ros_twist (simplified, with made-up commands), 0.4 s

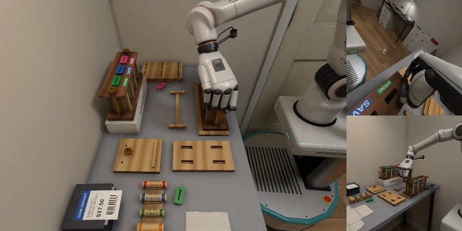R 507 142 130, -1 4 -100, -42 91 4, 9, tips 24 44 153, 25 88 154, 9 61 101, -14 57 90, -30 56 81. Base. Camera 609 644 620, 9 -67 -73, -99 -10 -3

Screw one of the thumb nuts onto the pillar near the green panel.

twist: {linear: {x: 0.002, y: -0.004, z: 0.002}, angular: {x: -0.01, y: 0.01, z: -0.92}}
gripper: {position: 0.000}
thumb: {thumb_x: 0.001, thumb_y: 0.007, thumb_z: -0.001}
index: {index_x: 0.001, index_y: -0.006, index_z: 0.001}
middle: {middle_x: 0.000, middle_y: -0.001, middle_z: -0.015}
ring: {ring_x: 0.001, ring_y: 0.003, ring_z: -0.016}
little: {little_x: -0.001, little_y: 0.005, little_z: -0.012}
cmd_vel: {linear: {x: 0.000, y: 0.000}, angular: {z: 0.000}}
